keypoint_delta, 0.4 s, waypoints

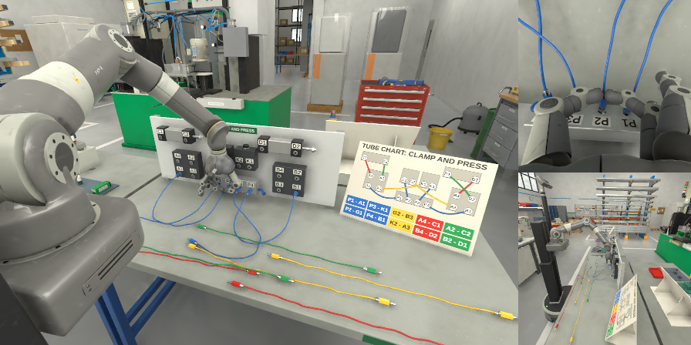R -155 550 918, 3 99 10, -96 0 29, 2, tips 0 -15 160, 30 94 176, 0 10 161, -30 95 176. Base. Camera 1392, -1 45 89, 100 2 0

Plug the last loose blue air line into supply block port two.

R502497510497499510506499507t500515489i500501500m500476484r500500500 B500500500
